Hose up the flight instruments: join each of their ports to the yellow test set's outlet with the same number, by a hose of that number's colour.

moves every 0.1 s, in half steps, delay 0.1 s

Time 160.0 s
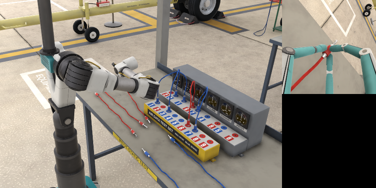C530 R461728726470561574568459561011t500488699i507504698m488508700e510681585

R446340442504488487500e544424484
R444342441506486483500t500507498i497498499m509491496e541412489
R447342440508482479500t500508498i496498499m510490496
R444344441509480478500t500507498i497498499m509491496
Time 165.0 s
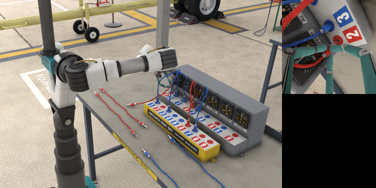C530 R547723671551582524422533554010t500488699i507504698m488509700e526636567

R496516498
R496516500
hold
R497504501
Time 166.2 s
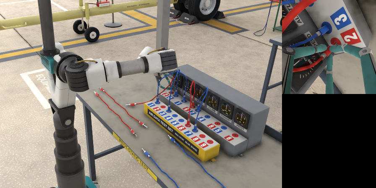C530 R547726671549584524421531553013t500486700i509505698m487509700e526637567

R510490507495496524500i504502501m498500500
R506492505496496518500t500498500m499500500
R502494505497498510500
Rt500500499
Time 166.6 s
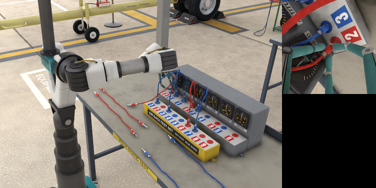C530 R548726672539589523417523551020t500483700i514508700m486508700e526636567

R497496501t500501500
hold
hold
Rt500501500
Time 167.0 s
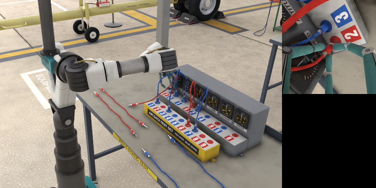C530 R548726672538590523417522551020t500483700i514508700m486508700e526636567

Rt500503500i497498500m503498500
R502498501t500505500i495497500m505497500
R504498502t500505500i495497500
R504498502t500502499i498499499m502499499
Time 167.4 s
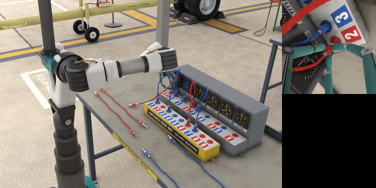C530 R548726672538590523417522551016t500485700i512507700m488507700e526636567

Rt500507498i492495497m508495497
Rt500511496i486492494m513492494
Rt500512496i485491494m514491494
hold
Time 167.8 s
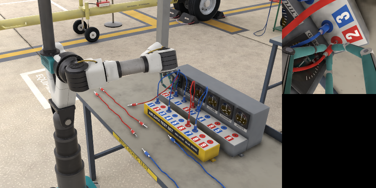C530 R549726672538590523417522551013t500487699i511507700m489507700e526636567

Rm513491495
R495496502
R493496501
R492498503
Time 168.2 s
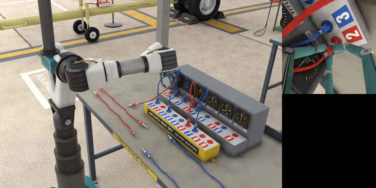C530 R549726672537590523417522551012t500488699i511506700m489507700e526636567

hold
hold
hold
hold
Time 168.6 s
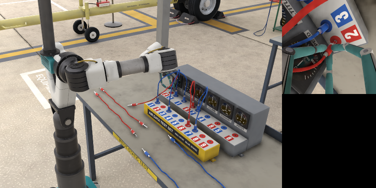C530 R548726672538590523417522551012t500488699i510506700m489507700e526636567

hold
hold
R495498497t500516494i479488491m521487491e500496500
R493502496t500523490i470483485m529482485
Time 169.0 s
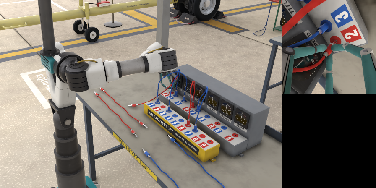C530 R548726672538590523417522551012t500488699i510506699m489507700e526636567

R493506496t500524490i470482485m530482485
R496512498
R498516499
R500520500
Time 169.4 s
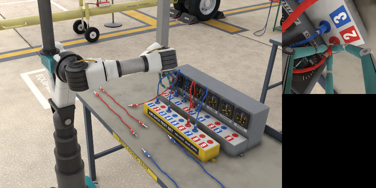C530 R548726672538590523417522551010t500489698i509506699m490507699e526636567

R499524502
R499524502
R499518502
hold
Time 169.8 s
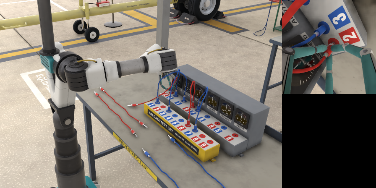C530 R548728672538590523417522551010t500489698i509506699m489507699e526637567

hold
hold
R501506503498500504500t500523491i472483486
R503498504495500506500t500516494i480488491m522487490
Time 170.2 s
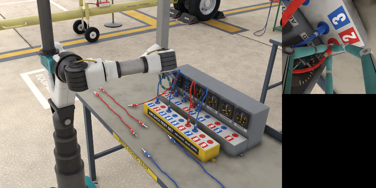C530 R548728672538590523417522551010t500489698i509506699m489506699e526638567

R504488504493498510500t500503498i495496497m507496496
R503476504492498512500t500494501i505503500m496502500
R503466504495498511500t500493501i507504500m494502500
R501458503496498509500i506504501m494502501
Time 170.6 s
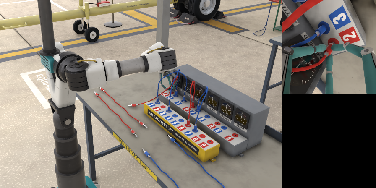C530 R548727672533592520415519550016t500485699i512507699m488508699e526637568

R499468502t500495501i504502501
Ri501500500m499501500
R497490501497500501500i499499500
Rm501500500
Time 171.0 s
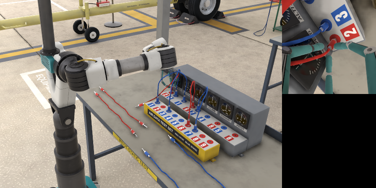C530 R548723672529594519414517549026t500480700i517510699m484509699e526634569

Rt500499500
R496498498500500500500
Rt500505500i496498500m504497500
R498500499t500506500m504497500
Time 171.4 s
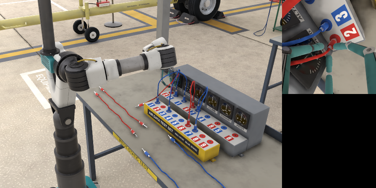C530 R548723672529594518414517549024t500480700i516509700m484509700e525634569

R498500499t500506500i495497500m504497500
Rt500506500i496497500m505498500
Rt500506500i496497500m505498500
Rt500506500i495497500m505498500
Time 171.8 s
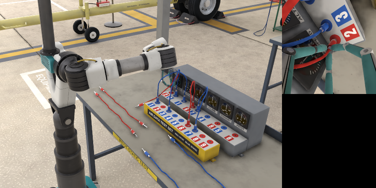C530 R548723672529594518414517549009t500490700i510506700m491505700e525634569

Rt500501500i499499500m504497500
Rm500499500
R497502501t500512495i486491494m512493494
R497506501t500522491i475485488m523486488e499502502
R497516501t500528488i467480483m531482483e498502508
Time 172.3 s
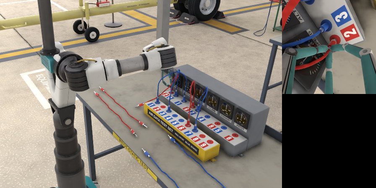C530 R548723672529594518414517549005t500492700i510506700m494504699e525634569

R499526502t500528487i466480481m532481482e499512506
R499538502i466480482
R499548502
R501554503t500528488i467480483
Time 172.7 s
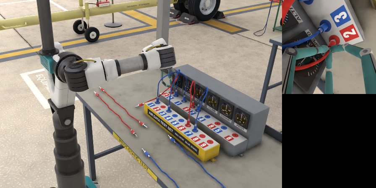C530 R548724672530594519414517549004t500492699i508506698m493504699e525634570

R501552503
R502528501
R503516504
R503510504
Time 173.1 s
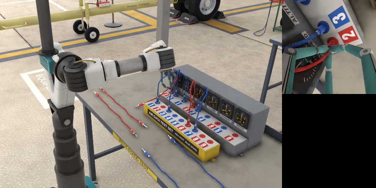C530 R548727672529594519414517549004t500491699i508505698m493503699e525636570

R503508504
hold
R501510503
hold
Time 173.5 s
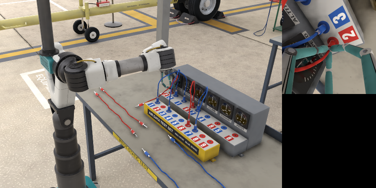C530 R548726672529594518414517549005t500492699i509506699m493503699e525636570

hold
R499506502t500525490i471482486m528484485
R497500501t500511495i485491493m513493493
R496496500501500498500t500494499i502501499m496503499
R490488497502500496500t500489501i509504501m490506501
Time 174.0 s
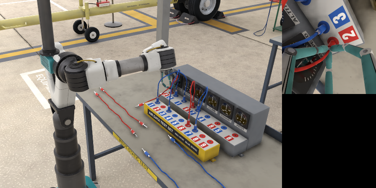C530 R548726672529594518414517549005t500491699i509506699m493504699e525636570

R477474488504502493500t500488501i510505501m488507501
R460462478507504490500t500490501m491505501e508474470
R435462464508504488500t500494500i502501500m497502500e511470461
R416464449508504488500m501500500e510470458
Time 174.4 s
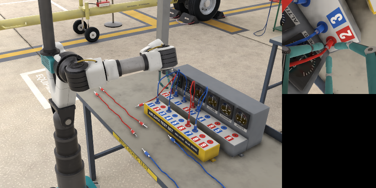C530 R544723670533592520416519550030t500478699i518510699m481511699e526634567

R401450440505504489500
R394434434506504492500t500500501
R392432435506510501500t500503500
R401442440510520512500t500504500e503470459
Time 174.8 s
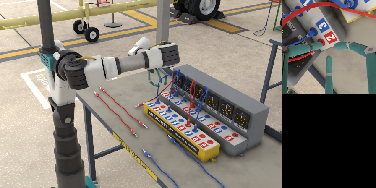C530 R529714661539589523418522553030t500476700i518510699m483510699e527628560

R419474456514542536500
R443512472515562559500
R463546488514578576500
R479570498508586582500
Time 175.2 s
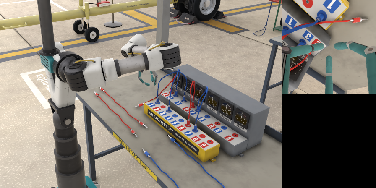C530 R515713653521595522436496577027t500480700i518510699m483510699e529629552

R483582503499588582500e511578483
R484584505494588580500e506572492
R486576506487580572500e503566499
R489564504484566559500
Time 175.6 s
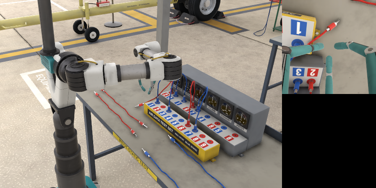C530 R511725654490598519480479596027t500480700i518510699m483510699e530638550

R492542503488542539500
hold
R495506502499508506500
hold
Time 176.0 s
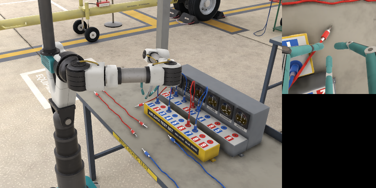C530 R509732654473595518508484598027t500480700i518510699m483510699e530646551

hold
hold
R491510509479502507500
R483522521456504516500
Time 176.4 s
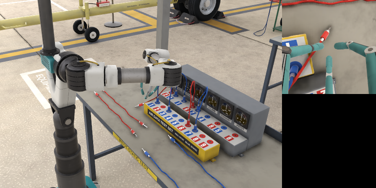C530 R509732654473595518509484598027t500480700i518510699m483510699e530646551

R476536530437506523500
R470542534429506523500
R468546524435506519500
R471548504449504513500
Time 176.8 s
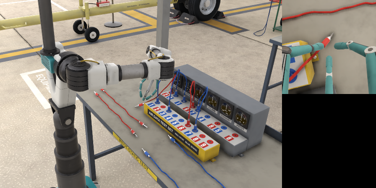C530 R505738656461591487512519598027t500480700i518510699m483510699e524649573

R480548486470504507500
R490544475486502502500e487526518
R496532476
R499518484
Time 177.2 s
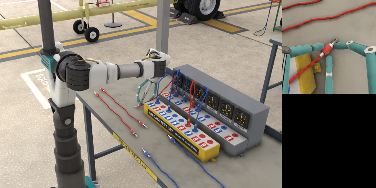C530 R501746653456585472512537592027t500480700i518510699m483510699e517656587

R499508493
hold
hold
hold
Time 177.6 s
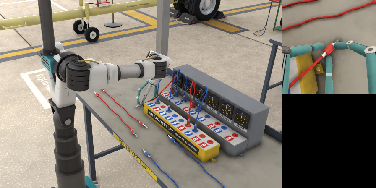C530 R502748652457586472512537592027t500480700i518510699m483510699e517656586

Rt500503500i500501500m501499500
Rt500505500m504498500
Rt500505500
Rt500505500m504498500
Rt500506500m503498500
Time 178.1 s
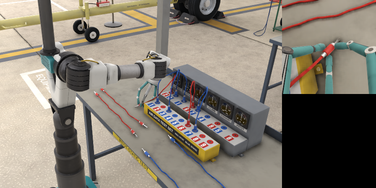C530 R502748652457586472512536592022t500484700i518511699m486509699e517656586

Ri501500500m503498500
Rt500500499m503498500
Rm504498500
Rt500502499m500499500
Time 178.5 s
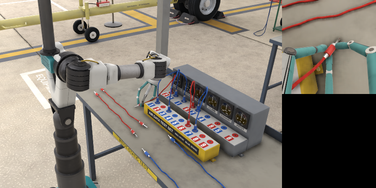C530 R502748652457586472512536592018t500488700i519512699m489507699e517656586

Rt500507499i495496499m504497498
Rt500511498i489493497m509494496
Rt500509497m510494495
Rm510494496
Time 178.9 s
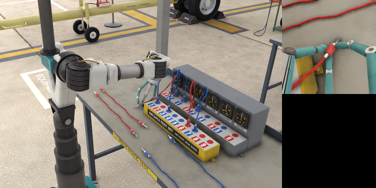C530 R501748652457586472512536592015t500490699i518511699m490506699e517656586

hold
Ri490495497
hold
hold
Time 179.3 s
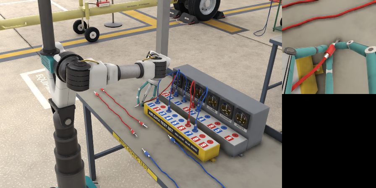C530 R501748652457586472512536592015t500491699i518511699m491506699e517656586

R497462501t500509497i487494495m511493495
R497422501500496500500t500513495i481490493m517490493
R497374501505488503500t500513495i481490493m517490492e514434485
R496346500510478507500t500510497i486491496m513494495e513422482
